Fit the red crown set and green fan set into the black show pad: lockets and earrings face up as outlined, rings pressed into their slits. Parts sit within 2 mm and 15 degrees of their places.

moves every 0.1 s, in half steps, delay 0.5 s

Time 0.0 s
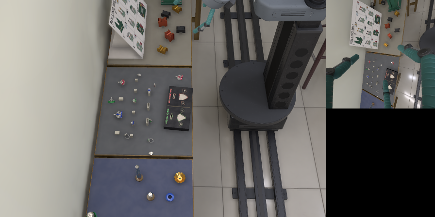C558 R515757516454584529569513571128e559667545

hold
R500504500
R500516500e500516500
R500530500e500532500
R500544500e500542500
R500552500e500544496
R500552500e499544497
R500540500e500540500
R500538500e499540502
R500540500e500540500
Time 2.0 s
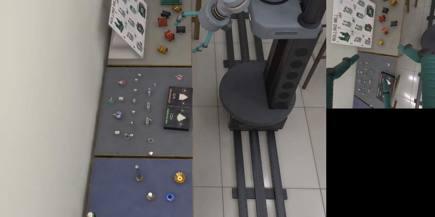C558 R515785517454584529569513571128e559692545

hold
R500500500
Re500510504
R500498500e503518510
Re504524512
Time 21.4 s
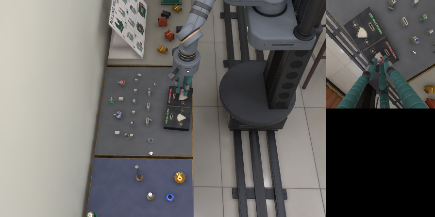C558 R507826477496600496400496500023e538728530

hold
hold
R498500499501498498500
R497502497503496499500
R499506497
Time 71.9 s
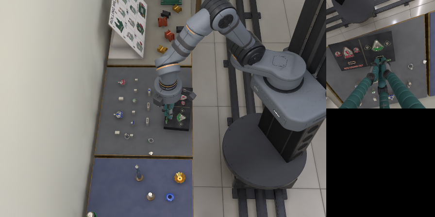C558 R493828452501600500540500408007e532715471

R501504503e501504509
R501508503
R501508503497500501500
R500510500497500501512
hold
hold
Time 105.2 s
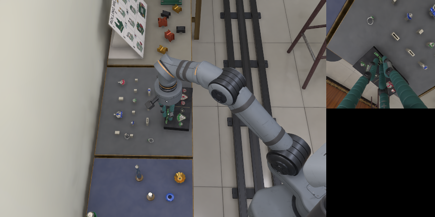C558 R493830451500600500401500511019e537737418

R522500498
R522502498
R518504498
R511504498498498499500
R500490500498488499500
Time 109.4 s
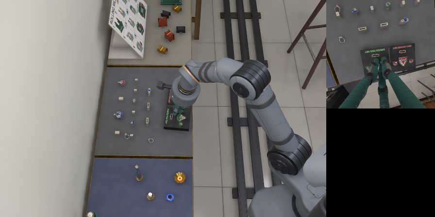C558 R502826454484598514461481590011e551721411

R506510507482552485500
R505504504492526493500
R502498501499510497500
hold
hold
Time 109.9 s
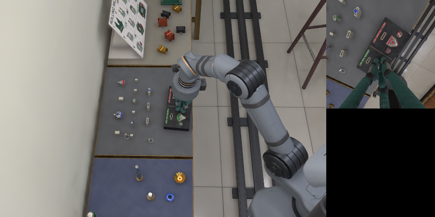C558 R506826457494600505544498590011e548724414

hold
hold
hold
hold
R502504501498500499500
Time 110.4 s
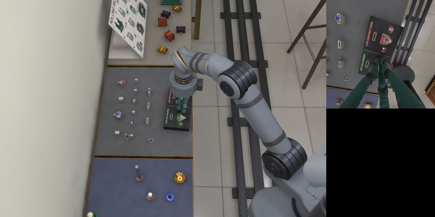C558 R507827457500600500560500580011e544729418

R502508501
R501510503
R500510500
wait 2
R502500501
R502488501
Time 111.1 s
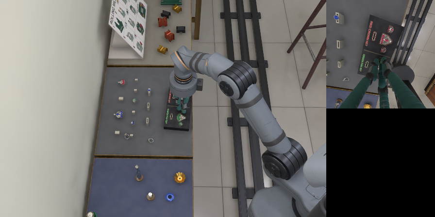C558 R507828458500600499560501580011e543730419

hold
R500496500
hold
hold
hold
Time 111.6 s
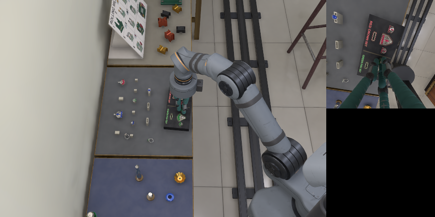C558 R507829458500600499560501580011e543730419

R498502499
R497506501
R497508501
R500510500
hold
hold
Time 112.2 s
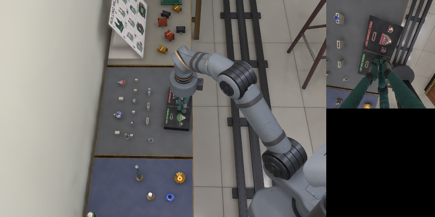C558 R507827458500600499560501580011e544730418

hold
hold
hold
hold
R500504500
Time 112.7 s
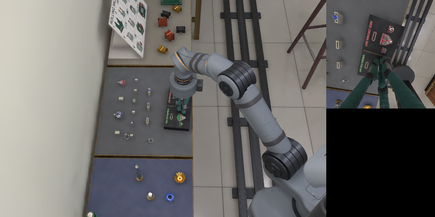C558 R507829458500600499560501580011e543730419

R500506500500500500510
R500504500500500500508
hold
R500500500
R498496499500498500506
R496470494502490501500
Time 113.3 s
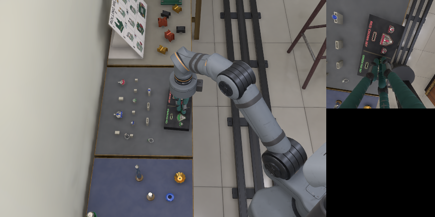C558 R507829458500600499560501580011e543731419

R488444487503476503500
R477452472506450507500
R466476459509426510500
R461494451511412511500
R460498448515408510500
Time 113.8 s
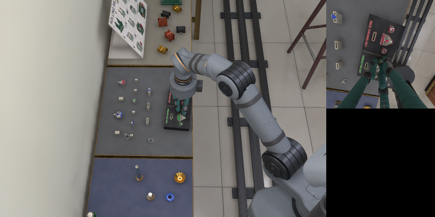C558 R507830458500600499559501580020e543731419

R460500448518406509500
R458500448521406508500
R457500449523408507500
R457500449526408506500
R459498450526410504500
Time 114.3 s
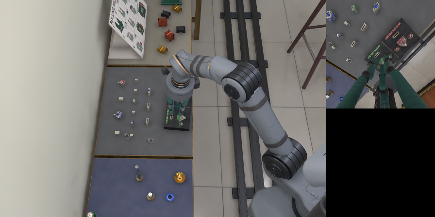C558 R500821449492600504512497599025e545723411

R460500448529412503500
R459502450532414501500
R462504453532422501500
R474504467522446500500
R487502482511470500500
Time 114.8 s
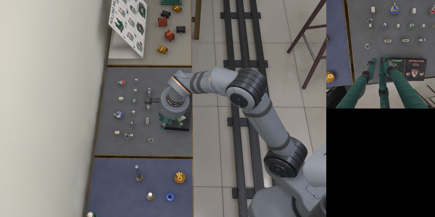C558 R488821436478597512433476570025e547717401

R494500493504486500500
hold
hold
hold
hold
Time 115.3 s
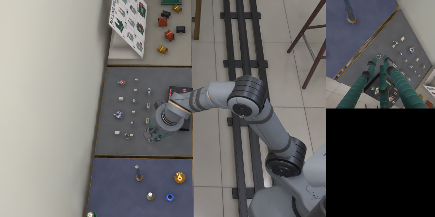C558 R479821424467593518406466501025e546716394

R497500503498502495500
R493500506492502488500
R483500511486502475500
R477502515481504465500
R476514512480504462500
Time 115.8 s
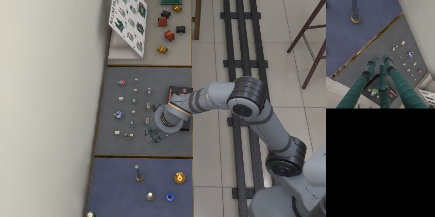C558 R478821423466592517406467494025e546716394

R479528511483504466500
R488546508489504479500
R495556502495502490500
R500548500
R500534500
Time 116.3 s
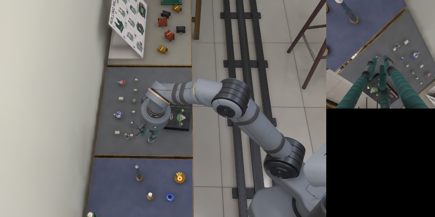C558 R474821425486599507401486500025e536723397

R500520500
R499510502501500503483
R500504500
R500504500500500500500
hold
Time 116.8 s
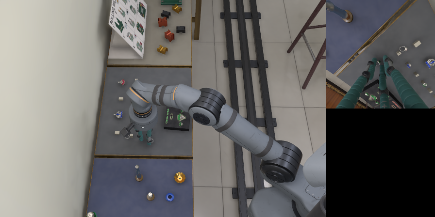C558 R472833426500600499400500502025e522741402

hold
hold
hold
hold
hold
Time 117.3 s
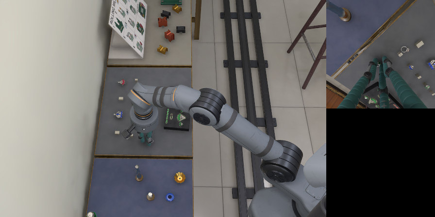C558 R472835426500600499400500502018e522741403

hold
hold
hold
hold
hold
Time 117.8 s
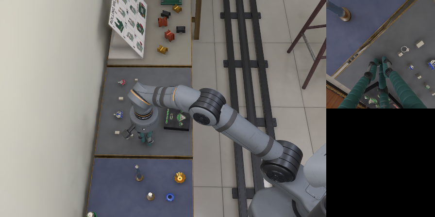C558 R472835426500600499400500502017e522741403

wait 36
R497500501
R497492501
R500478500
R507452505502500507500
R513436511502502516500
R522442521501502530500
R530462529501502543500
R535482531502504550500
R534494530502504550500
R530500529503502544500
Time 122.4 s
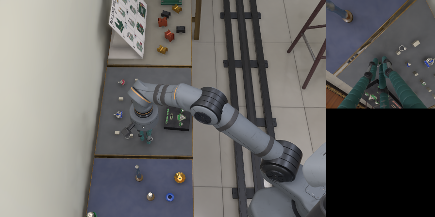C558 R472830427498600500400498502017e524737402

R526502527502502535500
R523502524499502530500
R520502520500502528500
R521502519502500529500
R520502516501500530500
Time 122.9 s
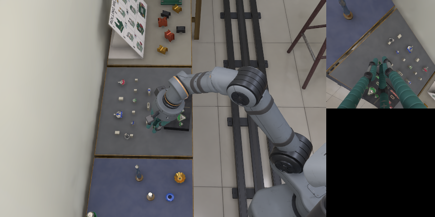C558 R479821433461592504408460504017e550720406

R517500513499500532500
R518502515500500534500e567568492
R522504521502500539500e563578492
R525506529502500546500e561586498
R528510532502500552500
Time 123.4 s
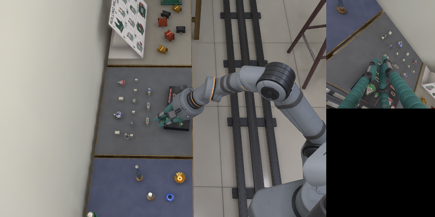C558 R486822440437577508423437505017e572726412

R528514534502500552500
R522510526502502539500
R514504514502502522500
R504502506501500509500
hold
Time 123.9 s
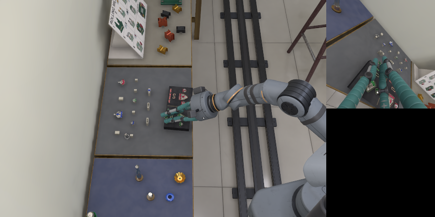C558 R492823445416553510447415505017e589745410

hold
hold
hold
hold
hold
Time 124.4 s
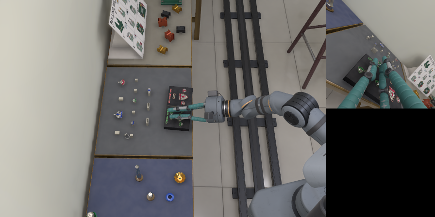C558 R497825451404527512473404504017e596762413

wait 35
R500502500
R500506500501502503500
R500510500
R500514500500500500500
R500512500
R500508500
hold
hold
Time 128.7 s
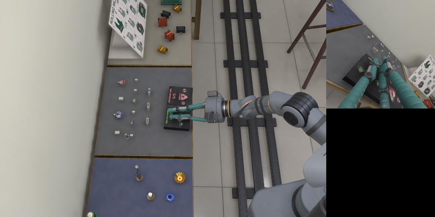C558 R497826451404527512474404504017e596763413

hold
hold
hold
hold
hold
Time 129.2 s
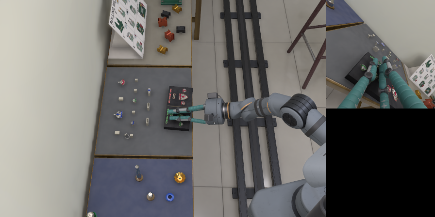C558 R497828451404527512474404504017e596765413

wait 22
R500504500
R500506500500500500510
R500504500500500500507
R500502500
hold
R500502500
R500494500
R500482500
R500464500
R500456500
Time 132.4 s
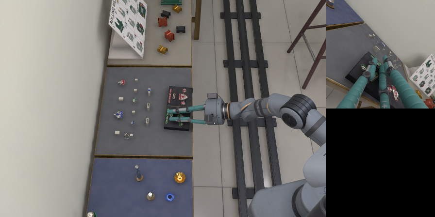C558 R497828451404526512474404504024e595766413

R500470500
hold
hold
R500500500
B500499501
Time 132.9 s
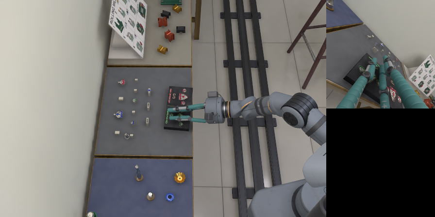C558 R497825451404527512474404504024e596763413

B504498508
B512497521
B522494536
B530491549
B535488560
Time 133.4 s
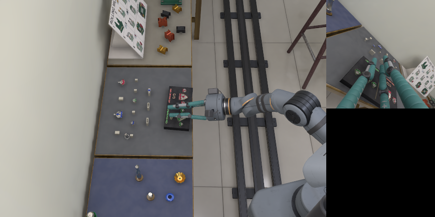C558 R497821451404527512474404504024e597759412

B539485567
B541482572
B540480573
B538479571
B533478564
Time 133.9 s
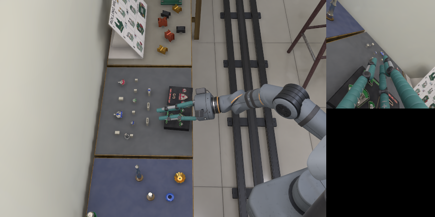C558 R484821447404527500473404500024e589759419

B527480554
B521484543
B513488530
B506494515
hold
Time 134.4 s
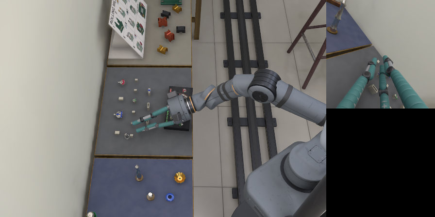C558 R462821433407527475474404493024e571759434

hold
hold
hold
hold
hold
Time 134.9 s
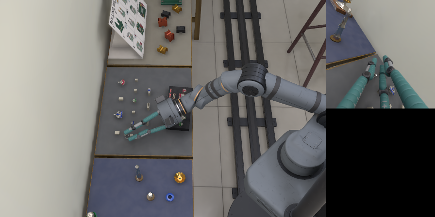C558 R456821426411527464475404490024e562759440

hold
R499500502509498499500
R499500502522494500500
R497498503542486497500
R496498505562478496500
R495498507572472496500
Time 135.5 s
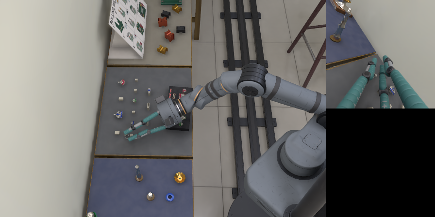C558 R456821426411527464475404490024e562759440

R495500507574468496500
R495498509571464493500
R495498509569460492500
R493500508567456492500
R493502506564452490500
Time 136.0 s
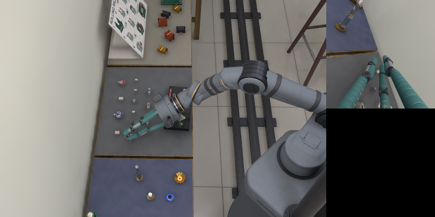C558 R456821426415539465476411461024e562754439

R494500504563448488500
R494502504559446486500
R494502504555442485500
R493502506553440484500
R495502507550436483500
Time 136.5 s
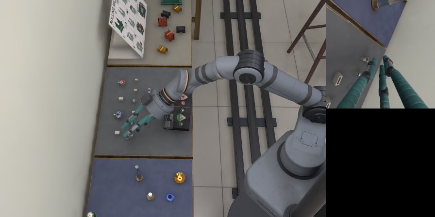C558 R454820428430565471497457410024e555741439

R496504505544436480500
R495504507540434479500
R495504507539430476500
R496506505533428474500
R497508503529430475500
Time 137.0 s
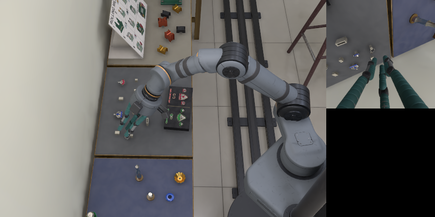C558 R452820430452585480546505411024e540731437

R496512505523430474500
R497512503518436475500
R497510501512456481500
R500506500507476488500
hold
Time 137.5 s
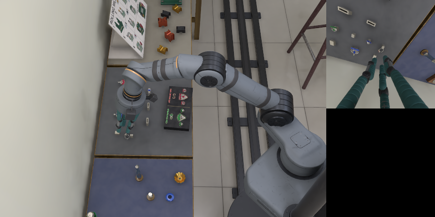C558 R451820432479597491591516461024e523735431

hold
hold
R501500498
hold
hold
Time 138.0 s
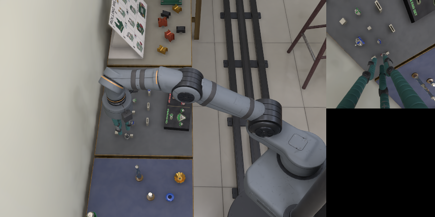C558 R450822433500600500600500510024e508744424

hold
R502510507
R501522513500498500500
R499540513
R499552504
R501548498
R500534500
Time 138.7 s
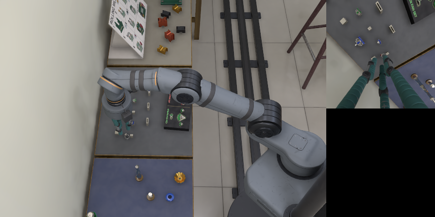C558 R450822433500600500599500510024e508744423

R499518502
R500512500
hold
hold
hold
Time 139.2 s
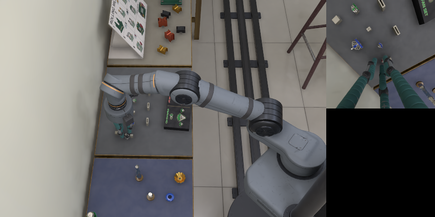C558 R450832434501600500599499511024e507748425

R500504500498500499490
R500504500500500500490
R500504500500500500484
hold
R498502499
hold
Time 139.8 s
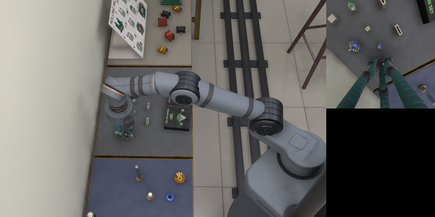C558 R450835435500600500599500511024e507749426

hold
hold
R498498499
R498490499
R500474500
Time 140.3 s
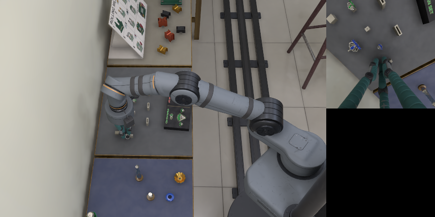C558 R450835435501600500599499511014e507749426

R502454501
R502442501
R500438500
R511448500
R529466498
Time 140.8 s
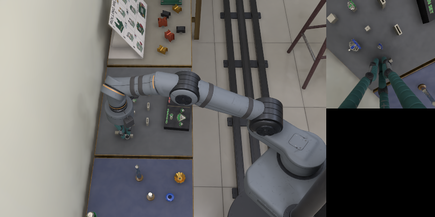C558 R450834434500600500599500511013e507749426

R554482499
R579492500e576446520
R597498499
R601500498
R600500497
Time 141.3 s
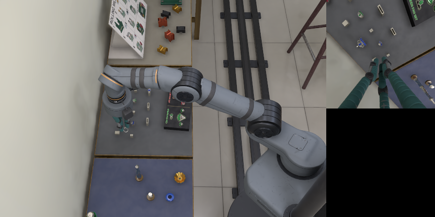C558 R451820435500600500599500511013e509742425

R600500497
R600500497
R595500498
R578500498
R552500498
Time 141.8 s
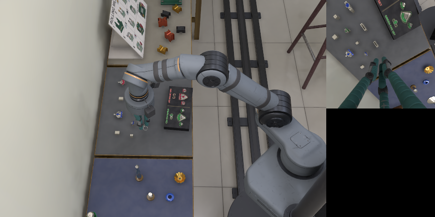C558 R471818434499600500599501511013e528728428

R526500499
hold
hold
hold
B497503495
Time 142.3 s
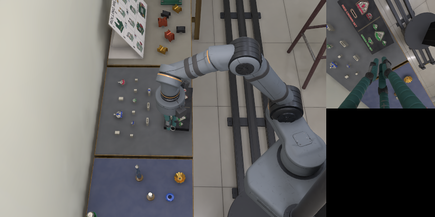C558 R496818433499600500599501511013e549717430

B489511482
R501500498 B478522464
B468530449
B462533442
B461531443
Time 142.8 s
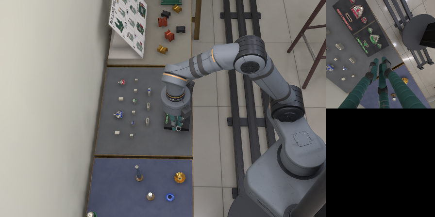C558 R500818433500600500599500511013e552716430

B466525451
B477515467
B490506486
hold
hold
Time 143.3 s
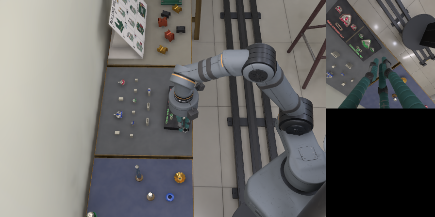C558 R508818431500600500600500497013e559716421

hold
hold
hold
hold
R499500504499510502500
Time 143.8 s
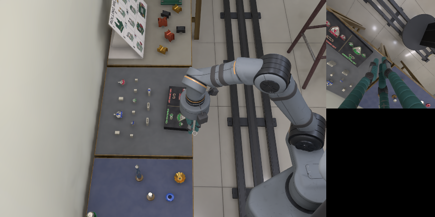C558 R515818429500600500599500486013e565716413

R497500507500526506500
R496500516499550513500
R493500523497572520500
R492502527493586523500
R491502529491590524500
